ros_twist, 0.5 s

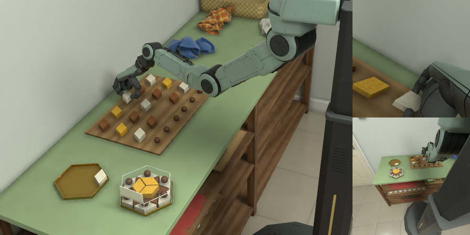R 820 -175 822, 1 16 -99, 100 -6 0, 18, tips 22 30 129, 23 81 130, 8 53 79, -13 50 71. Base. Camera -228 1336 1996, 39 -72 -58, -90 -42 -8

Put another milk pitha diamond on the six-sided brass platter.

twist: {linear: {x: -0.006, y: 0.191, z: 0.039}, angular: {x: 0.00, y: 0.00, z: 0.00}}
gripper: {position: 0.003}
thumb: {thumb_x: 0.000, thumb_y: 0.002, thumb_z: 0.000}
index: {index_x: 0.000, index_y: -0.003, index_z: 0.000}
middle: {middle_x: 0.000, middle_y: 0.001, middle_z: -0.005}
ring: {ring_x: 0.000, ring_y: 0.002, ring_z: -0.005}
cmd_vel: {linear: {x: 0.000, y: 0.000}, angular: {z: 0.000}}
